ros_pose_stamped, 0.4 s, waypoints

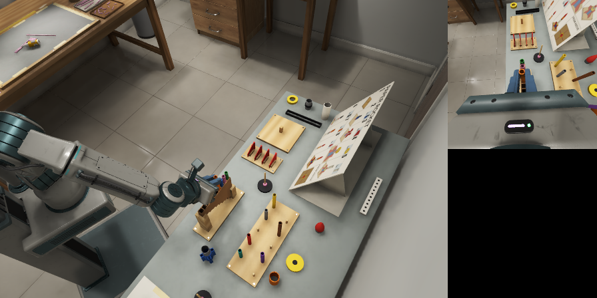R 497 -349 972, 69 25 -68, 34 -94 0, 11. Base. Camera 336 -794 1785, 25 52 -81, 82 -56 -11
pose: {position: {x: 0.4966, y: -0.3494, z: 0.9719}, orientation: {x: -0.901, y: -0.161, z: -0.396, w: 0.069}}
gripper: {position: 0.0109}
base: {forward: 0.0000, left: 0.0000, turn_left: 0.000}

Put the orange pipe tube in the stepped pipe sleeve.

pose: {position: {x: 0.4964, y: -0.3489, z: 0.9298}, orientation: {x: -0.902, y: -0.160, z: -0.395, w: 0.069}}
gripper: {position: 0.0071}
base: {forward: 0.0001, left: 0.0000, turn_left: 0.000}
